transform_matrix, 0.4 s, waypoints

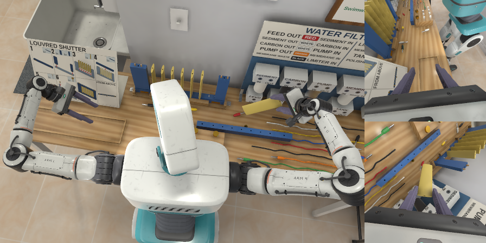R 408 -393 1017, 51 28 -81, 62 54 57, 49. L 358 405 913, -6 -66 -75, -100 9 0, 70. Base. Camera -210 -33 2106, 42 2 -91, 7 -100 0
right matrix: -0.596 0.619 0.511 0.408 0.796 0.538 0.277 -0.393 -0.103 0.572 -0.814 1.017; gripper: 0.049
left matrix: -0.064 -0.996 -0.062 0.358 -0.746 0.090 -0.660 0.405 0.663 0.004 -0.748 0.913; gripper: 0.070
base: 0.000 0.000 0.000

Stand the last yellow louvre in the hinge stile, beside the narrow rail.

right matrix: -0.885 0.209 0.415 0.434 0.373 0.853 0.365 -0.328 -0.278 0.478 -0.833 1.040; gripper: 0.038
left matrix: -0.064 -0.996 -0.062 0.358 -0.745 0.089 -0.661 0.405 0.664 0.004 -0.748 0.913
